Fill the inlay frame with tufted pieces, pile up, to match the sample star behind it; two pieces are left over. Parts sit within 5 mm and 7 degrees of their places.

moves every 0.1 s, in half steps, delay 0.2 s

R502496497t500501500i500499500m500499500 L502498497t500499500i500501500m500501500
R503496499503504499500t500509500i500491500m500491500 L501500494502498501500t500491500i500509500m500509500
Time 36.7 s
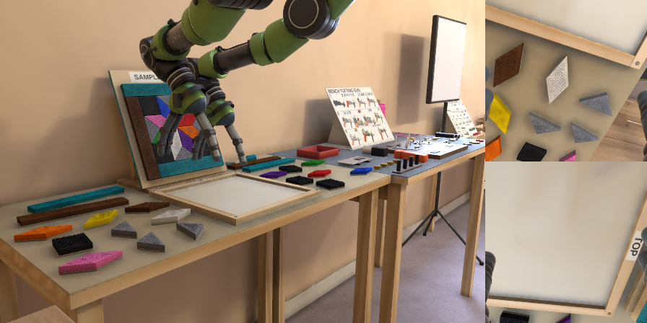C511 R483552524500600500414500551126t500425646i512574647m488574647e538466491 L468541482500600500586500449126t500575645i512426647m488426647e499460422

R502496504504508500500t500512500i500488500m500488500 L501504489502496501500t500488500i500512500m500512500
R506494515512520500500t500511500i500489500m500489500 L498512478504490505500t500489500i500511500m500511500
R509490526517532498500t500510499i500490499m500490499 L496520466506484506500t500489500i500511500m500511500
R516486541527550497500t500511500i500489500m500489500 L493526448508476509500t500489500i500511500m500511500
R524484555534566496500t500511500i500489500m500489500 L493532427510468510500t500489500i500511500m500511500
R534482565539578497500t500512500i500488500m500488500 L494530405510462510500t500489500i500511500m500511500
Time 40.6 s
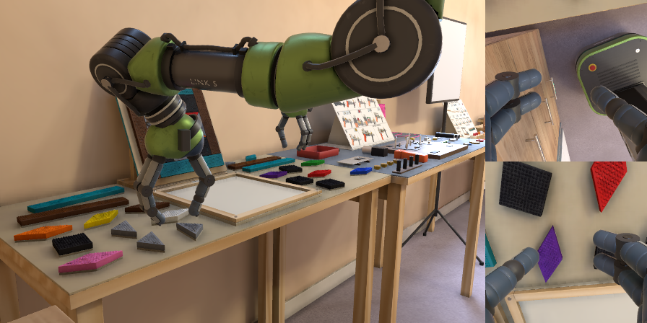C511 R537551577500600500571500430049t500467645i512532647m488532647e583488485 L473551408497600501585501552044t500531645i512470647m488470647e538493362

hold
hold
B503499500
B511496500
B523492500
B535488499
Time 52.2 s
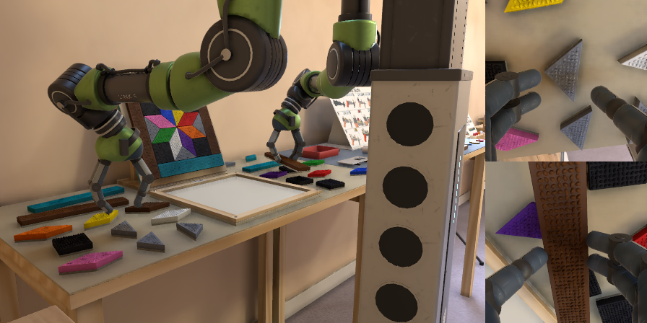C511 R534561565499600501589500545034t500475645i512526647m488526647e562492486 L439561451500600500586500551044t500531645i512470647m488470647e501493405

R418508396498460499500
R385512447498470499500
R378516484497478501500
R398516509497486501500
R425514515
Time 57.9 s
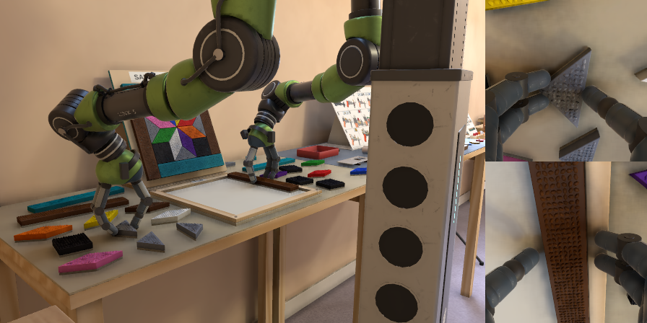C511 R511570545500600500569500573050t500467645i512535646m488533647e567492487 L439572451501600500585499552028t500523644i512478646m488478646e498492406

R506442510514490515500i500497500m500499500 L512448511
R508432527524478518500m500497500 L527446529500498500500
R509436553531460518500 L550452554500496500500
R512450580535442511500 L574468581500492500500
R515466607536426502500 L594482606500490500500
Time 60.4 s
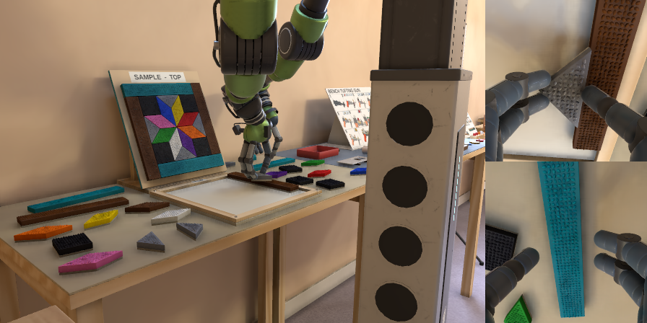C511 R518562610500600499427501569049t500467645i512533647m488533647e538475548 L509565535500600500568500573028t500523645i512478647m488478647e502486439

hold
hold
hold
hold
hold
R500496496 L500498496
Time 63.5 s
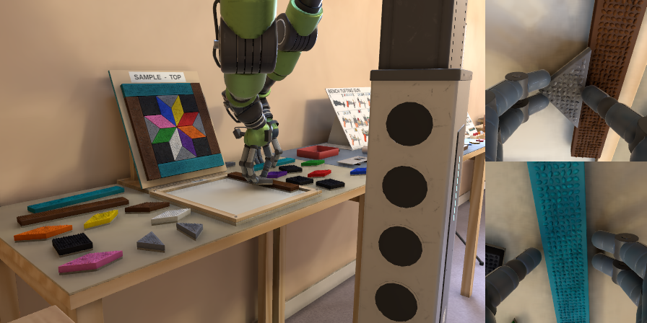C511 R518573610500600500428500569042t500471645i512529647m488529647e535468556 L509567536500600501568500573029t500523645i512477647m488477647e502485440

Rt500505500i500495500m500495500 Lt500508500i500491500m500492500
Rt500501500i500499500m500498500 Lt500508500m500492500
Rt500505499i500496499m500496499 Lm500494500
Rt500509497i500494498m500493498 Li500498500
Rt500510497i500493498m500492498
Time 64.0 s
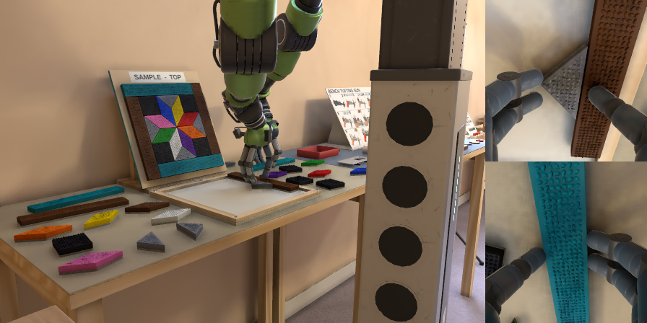C511 R518572610500600500428500569036t500473646i512526647m488526647e535468556 L509567536500600501568499573046t500532645i512469647m488469647e502485440

R500490496502500501500t500511497i500492498m500491498 L499494497
R500474496504500500500 L500486496
R499456493508496502500 L497476494500498500500
R501436487511492504500 L488466489500494500500
R503428470516480504500 L471462482500488500500
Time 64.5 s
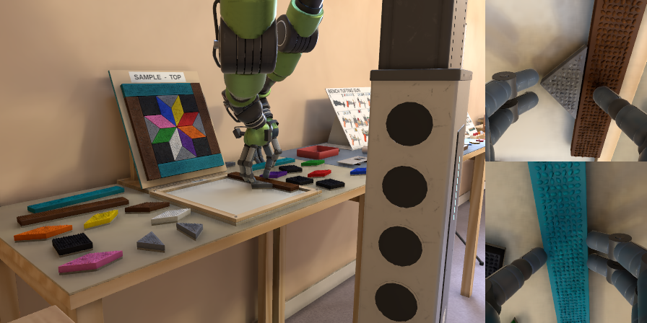C511 R518571610500600501428499569034t500474645i512526647m488526647e537473551 L509566536500600501568500573049t500534645i512468647m488467647e502486439

R504434447517462503500 L443466470500478500500
R505450422515440502500 L413476455500466500500
R505470402511420497500 L382486440500454500500
R505486386504406493500 L362494431500446500500
R507498378500398488500 L352498425500442500500
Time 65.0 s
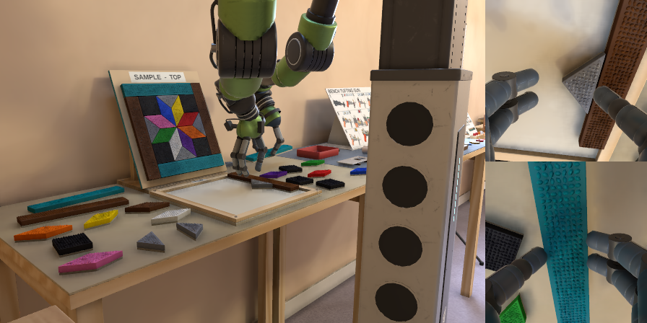C511 R518560603496599510415491552034t500474645i512526647m488526647e545487527 L500561531500600501559499581049t500534645i512468647m488467647e500489430

R506502375496394486500 L346500422500440500500
R508506376493392487500 L346500422499438502500
R507506378493392489500 L344500423499438502500
R508506376492394491500 L344498423499438502500
R506504375493394492500 L344498423499440502500
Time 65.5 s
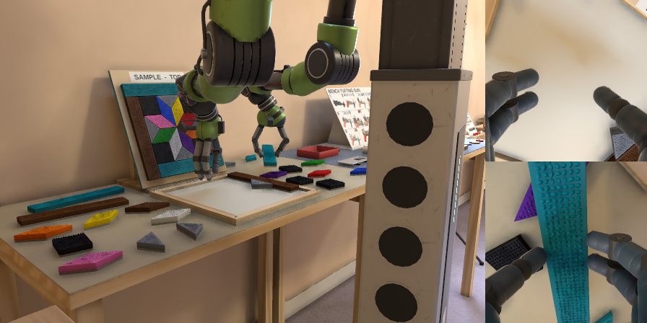C511 R519560579497600506401498486034t500474645i512526647m488526647e557492503 L471560517501600501523499597049t500534645i512468647m488467647e497491419

R506502375497394494500 L345500421499440502500
R506502375498394496500 L345500421499440502500
R506500375497394498500 L345500421499438502500
R508500376498394499500 L344500423499438502500
R507500378498392499500 L345502424497438501500
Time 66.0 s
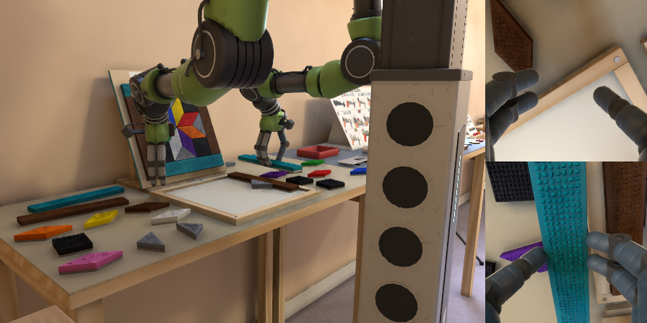C511 R521561555500600501435501424034t500474645i512526647m488526647e577490485 L441560502501600501482499598049t500534645i512468647m488467647e494491416

R507500378499392502500 L349504426497440501500
R505500377499394502500 L359504432497446501500
R506502375499394502500 L379506441499452502500
R506504375497394501500 L408504455499464502500
R507510378497396501500 L439504470498476503500
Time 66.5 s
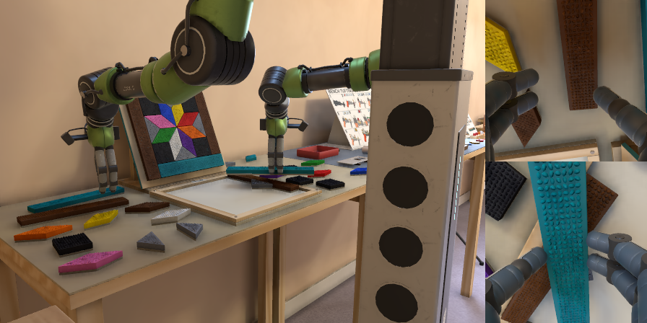C511 R522561532501600501502501400034t500474645i512526647m488526647e602482484 L412561487502600500445501584049t500534645i512468647m488467647e485490419

R508514388497404501500 L468502484
R507518403497418501500 L486500492
R506518425497438501500
R503514449497458501500
R502508469
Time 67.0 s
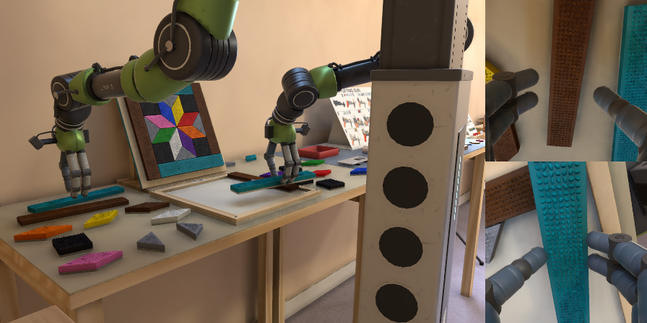C511 R523563510501600501562500422034t500474645i512526647m488526647e614476506 L401562482501600500434501576049t500534645i512468647m488467647e481489420

hold
hold
R502500497
hold
hold
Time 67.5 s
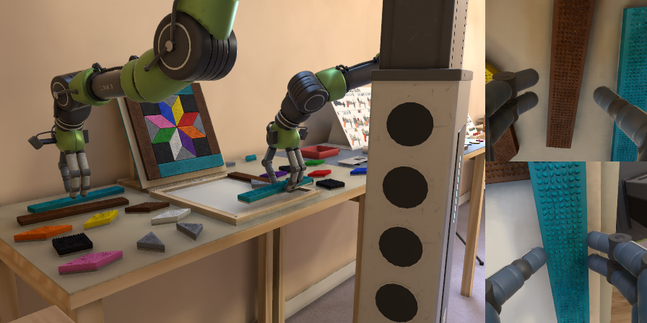C511 R523564505501600501572500431034t500474645i512526647m488526647e613475511 L401562482500600500434501576049t500534645i512468647m488467647e481489420

hold
hold
R501500498 L502498501
R500502500
hold
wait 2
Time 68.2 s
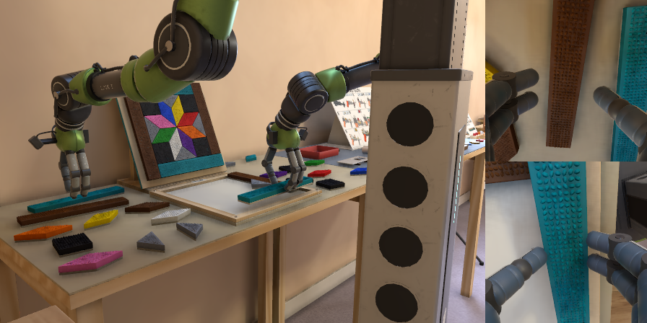C511 R523565506501600500572500431034t500474645i512526647m488526647e613475510 L401562482500600499434501576049t500534645i512468647m488467647e481489420

R503500499498498503500 L503506499
L503514499502500501500
R502502501496498502500 L504526500
R503506499 L504534500
R503510499 L503540499
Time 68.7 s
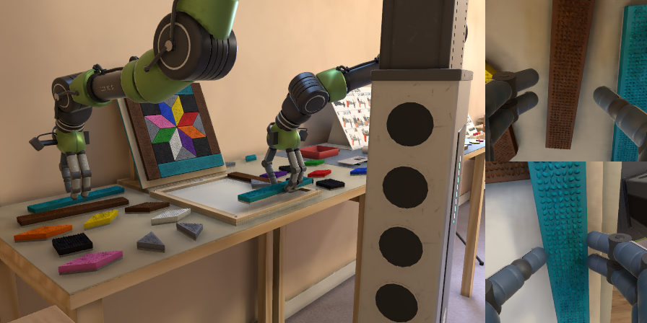C511 R523565506500600499573500431034t500474645i512526647m488526647e614475509 L402564483500600500434500576049t500534645i512468647m488467647e481488420

R501512498 L501542498
R498512499 L501536498
R496512500 L501528498
R496512500 L503518499
R498514499
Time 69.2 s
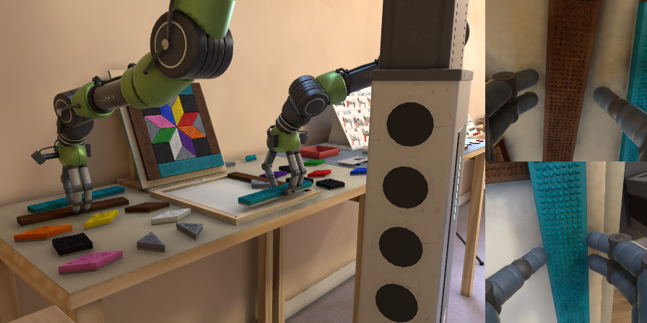C511 R523567506500600498573499431034t500474645i512526647m488526647e614476507 L402571483500600500434500576049t500534645i512468647m488467647e479488421

R501512498
hold
R504506498 L501498498
R505504498
R505504498
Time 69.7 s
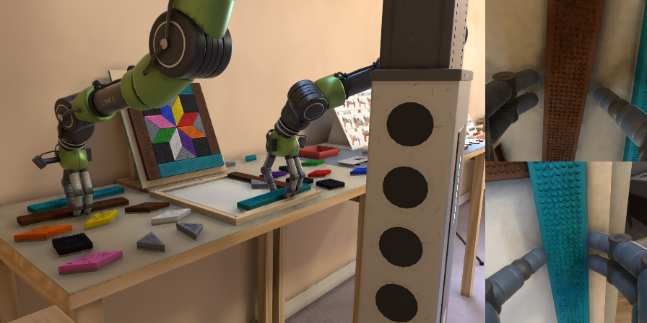C511 R523569506499600498573499431034t500474645i512526647m488526647e613476507 L402573483500600500434500576049t500534645i512468647m488467647e479488421

hold
hold
R501498498
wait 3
Rt500508498i500493499 Lt500498501i500503500m500503500
Rt500503499i500497499m500497499 Lt500496501i500506500m500505500
Rt500499500i500501500m500501500 Lt500495500m500505500
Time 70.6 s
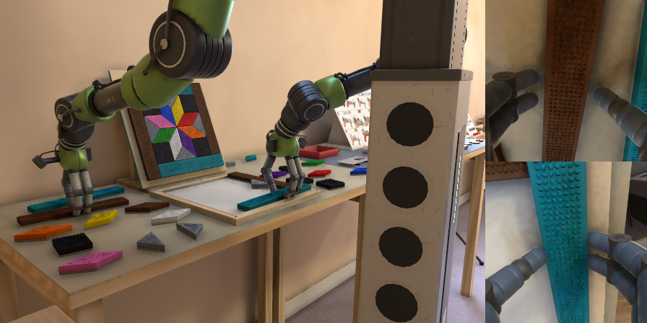C511 R523569506500600498573499431034t500474645i512526646m488526647e613476507 L402573483500600500434500576049t500533645i512468647m488467647e479488421

R503500499t500498500i500502500m500502500 Lt500494500i500506500m500506500
Rt500497500i500503500m500503500 Lt500494500i500506500m500506500
Rt500496500i500504500m500504500 Lt500495500i500506500m500506500
R501500498t500490500i500510500m500512500 Lt500498499i500502499m500502499
Rt500486500i500514500m500519499 Lt500495498i500504498m500504498
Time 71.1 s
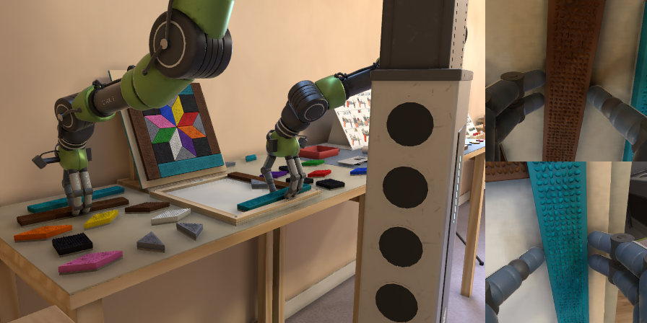C511 R523569506500600498573499431041t500471645i512529647m488528647e613476507 L402572483500600500434500576036t500527646i512474647m488474647e479488421

Rm500519498 Lt500491497i500507498m500506498
Rm500515498 Lt500489497i500508498m500508498
Rm500502500
Rm500496501
Rm500494501 Li500508498
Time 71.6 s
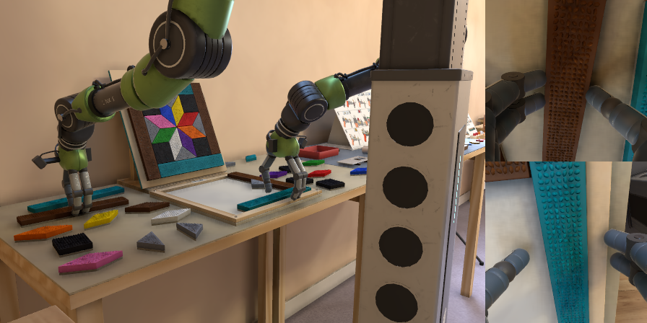C511 R523570506499600498573499431071t500457645i512542647m488549646e613476507 L402573483500600500434500576034t500526645i512475647m488475646e479488421

R503490499 L501488498
R504480500 L501474498
R505466507500506500500 L510454499501506498500
R503454520500514500500 L521440500501512498500
R501454547500530500500 L548438504500526500500
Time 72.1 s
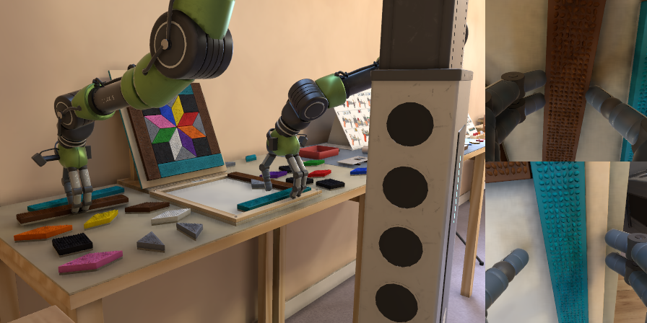C511 R523567506499600498573499431069t500457645i512542647m488543647e614476507 L402570483500600500435500576034t500526645i512475647m488475646e480488421

R498460577502548501500 L576448508500542500500
R501474608502568501500 L608468513500560500500
R501486632502584501500 L627484515500572500500
R506494648501594498500 L642494516501582498500
R510498662501600498500 L652498519501586498500
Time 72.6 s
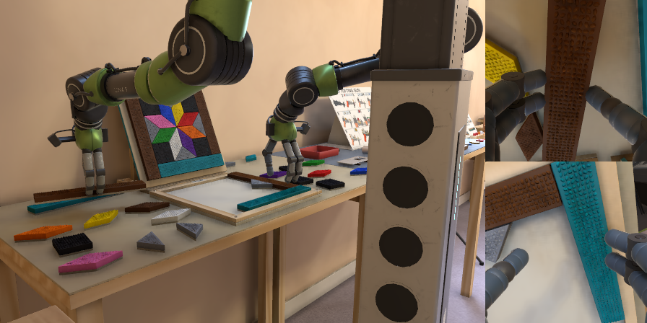C511 R523561521498600498546499411069t500457645i512542647m488543647e611477485 L417561485500600500459500591034t500526645i512475647m488475646e490491415

R516498667501604498500 L658498521501590498500
R520498672501606498500 L662498523501592498500
R529498673502608497500 L665500522501592498500
R535498669502608497500 L665504522501592498500
R542498669502608497500 L657510520501588498500
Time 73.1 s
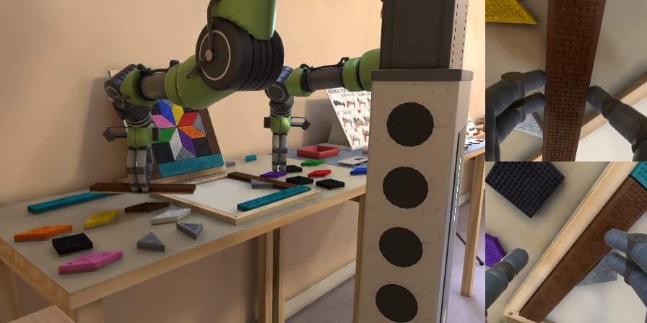C511 R525561553498600499480498402069t500457645i512542647m488543647e583487476 L447561489500600500517500599034t500526645i512475647m488475646e500492408

R549500665502608497500 L646516518501582498500
R552502656502604497500 L618516514501568498500
R554502641502596497500 L589516509501550498500
R549502613501578498500 L554512505501530498500
R539502582501558498500 L530506501499516497500
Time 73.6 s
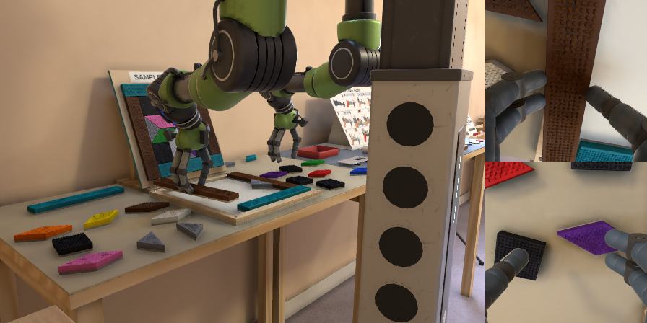C511 R534561584498600500421499439069t500457645i512542647m488543647e561493498 L473563493499600500564500577034t500526645i512475647m488475646e503493405

R525500549501536498500
R514498524
R507498508501508498500 L502500497
hold
hold
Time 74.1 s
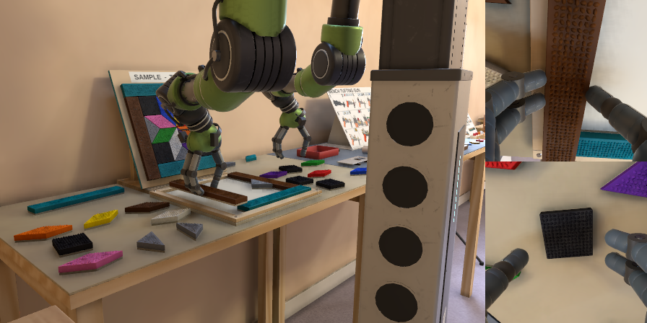C511 R539562595499600500408499462069t500457645i512542647m488543647e556492510 L476564493500600500569500572034t500526645i512475647m488475646e503493405

hold
R498502496 L500502500502498501500
R495508497 L501504498502498504500
R493516496498498499500 L501508498
R495524497 L501510498
R497530498 L501510498
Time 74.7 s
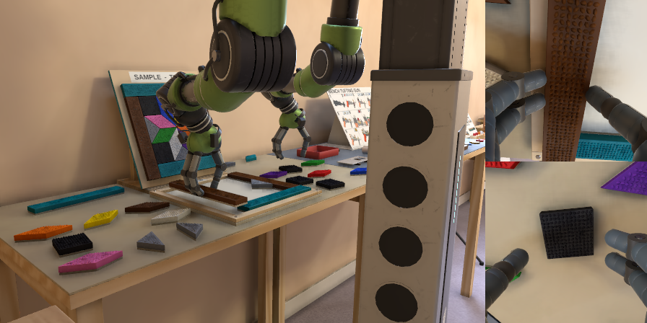C511 R538563595500600500408500462069t500457645i512542647m488543647e556492510 L476565494499600501568500573034t500526645i512475647m488475646e503493405

R498534499 L501512498
R499536497 L502512501
R499534497 L502512504
R502528497 L502512504
R501520498 L502512501
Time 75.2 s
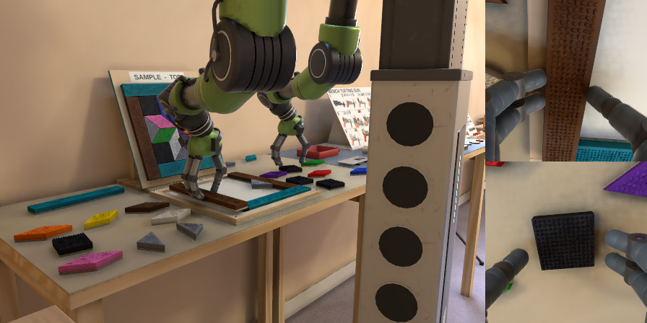C511 R537570595500600499408500461069t500457645i512542647m488543647e555491512 L476567494499600501568500573034t500526645i512475647m488475646e503493405

L501512498
R501504498 L500508496
L500506496
hold
L500502496
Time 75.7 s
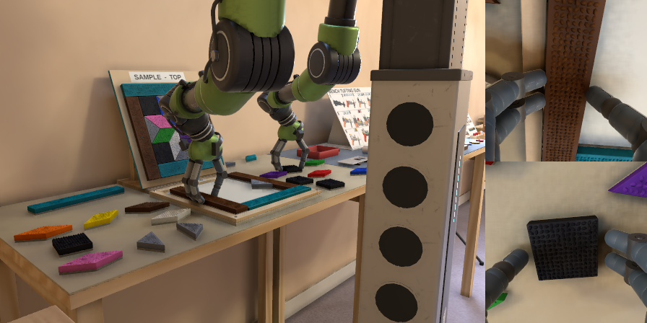C511 R538572595500600499408500461069t500457645i512542647m488543647e554491513 L476569494499600501568500573034t500526645i512475647m488475646e503493406

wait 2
Rt500505500i500495500m500495500 Lt500495499i500504499m500504499
Lt500499500i500500501m500500501
Rt500505500i500495500m500495500 Lt500501500i500498500m500498500
Rt500505500i500495500m500495500 Lt500502500i500497500m500497500
Rt500505500i500495500m500495500 Lt500503500i500495500m500495500
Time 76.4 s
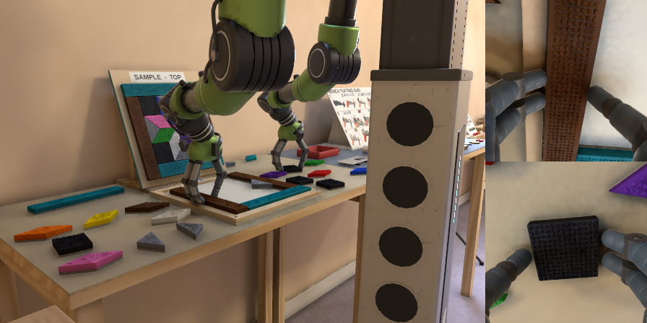C511 R538572595500600499408500461060t500461645i512538647m488539647e554491513 L476570494499600501568500573036t500528646i512475647m488475647e503493406

Rt500505500i500495500m500495500 Lt500503500m500495500
Rt500501500i500499500m500499500 Li500495500m500495500
Rt500505499i500496499m500497499 Li500495500m500495500
Rt500509498i500493499m500494499
Rt500511498i500492499m500492499 Li500496501m500497501
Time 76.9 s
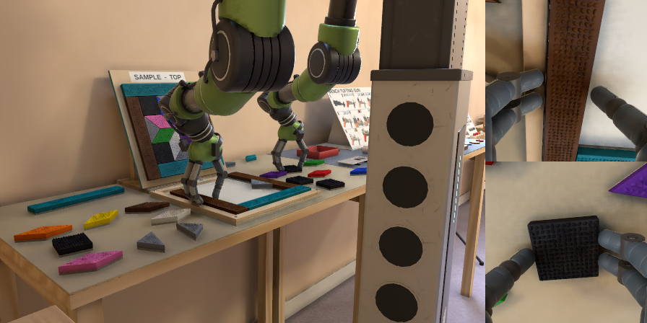C511 R538572595500600499408500461056t500463646i512536647m488536647e554491513 L476570494499600501568500573044t500531646i512471646m488470646e503493406

R501492498i500491499m500492499 L502496497
R499480497 L502484497
R499464490 L498470492
R496448482500498500500 L495454484500502500500i500501500m500501500
R491444458500494500500 L488450461500506500500
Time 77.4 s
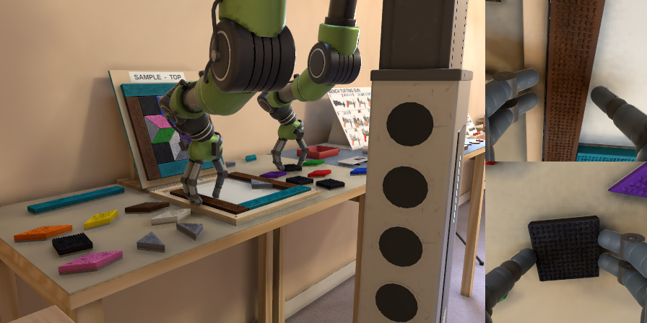C511 R537570595500600499408500461054t500464645i512536647m488536646e555491512 L476568494499600501568500573047t500531646i512467647m488467647e503493405

R484450431500490500500 L478456433500510500500t500501500
R476466397500484500500 L467470401500514500500
R468482369500480500500 L456484374498518499500
R463492350500476500500 L451492355498520499500
R460498339500476500500 L449496347498522499500
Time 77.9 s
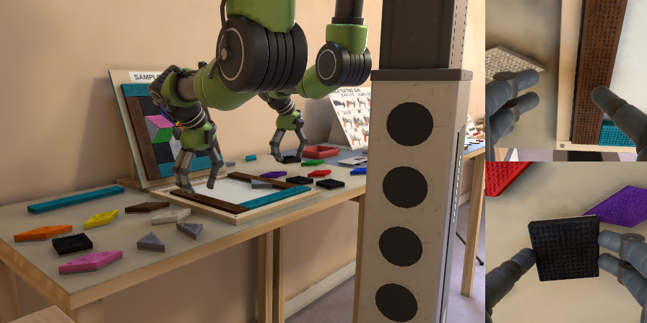C511 R534562582500600500411500455054t500464645i512536647m488536646e560493499 L472561481499600501573500568047t500532646i512468647m488468647e508492398

R459500337500474500500 L448500344497524501500
R462500336500474500500 L448502344497524501500
R462502336499474502500 L449504350497524501500
R462504336499474502500 L454504362497522501500
R462508343497476501500 L462506384497518501500
